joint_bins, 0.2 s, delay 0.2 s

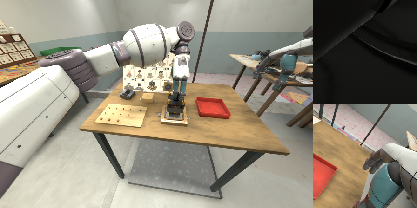R joints -12 105 64 108 83 -70 37, 727 -450 219, -1 0 -100, 100 -5 -1, 90, tips 22 3 153, 34 113 155, 9 113 154. L joints 129 14 -81 75 128 -112 -104, 695 -59 151, -1 -2 -100, 100 9 -1, 24, tips 21 -35 153, 34 -79 155, 8 -79 154. Torso joints 278. Base. Head 4 38. Camera 265 6 419, 79 6 -61, 7 -100 0

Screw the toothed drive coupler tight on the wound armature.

128 129 128 128 128 128 128 193 128 128 128 128 128 128 128 128 128 147 121 99 129 135 130 83 20 127 130 129 128 127 128 128 127 128 128 128 128 128 128 128
